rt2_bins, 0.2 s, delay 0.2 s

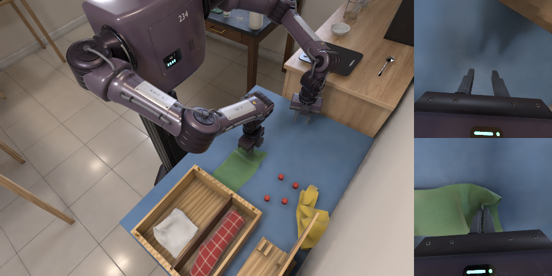R 343 88 18, 0 -3 -100, -1 100 -3, 2. L 437 316 64, 0 0 -100, 94 35 0, 35. Base. Camera 648 -397 901, -45 39 -80, 75 65 -10

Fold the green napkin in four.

0 128 125 140 128 128 128 244 128 128 128 128 128 128 174 128 128 128
